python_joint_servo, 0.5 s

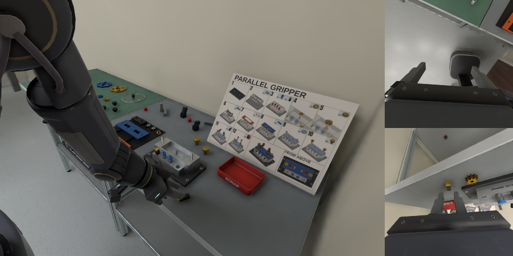R joints 22 25 1 132 -135 39 -38, 424 -395 46, 51 -43 -74, 65 76 0, 24. L joints -1 12 -3 93 -20 74 3, 434 296 230, 0 0 -100, 0 -100 0, 110. Torso joints 527. Base. Camera 93 -574 494, 78 33 -53, 41 -91 4
right.servo_j([0.384, 0.440, 0.020, 2.296, -2.360, 0.672, -0.666])
right.gripper.move(0.024)
left.servo_j([-0.015, 0.217, -0.056, 1.629, -0.351, 1.299, 0.056])
left.gripper.move(0.110)
torso.move(0.527)
base.move(0.000, 0.000, 0.000)

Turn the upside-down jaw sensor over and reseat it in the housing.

right.servo_j([0.430, 0.515, 0.031, 2.285, -2.468, 0.707, -0.593])
